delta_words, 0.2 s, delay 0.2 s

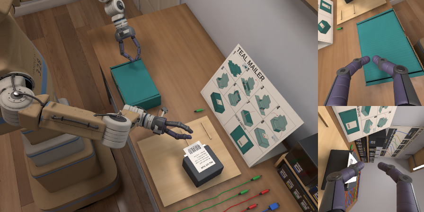R 105 1030 544, 94 1 -33, 1 -100 0, 28, tips 0 -23 146, 0 22 146. L -123 1025 933, 34 72 -61, -94 26 -21, 4, tips 0 11 146, 0 -9 146. Base. Camera 1910, -1 84 55, 100 1 0

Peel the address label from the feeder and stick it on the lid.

R left 1 down 19 near 2 cw 1 close 6t500505500i500495500 L right 0 tipaway 0 open 1t500500500i500500500 B500500500
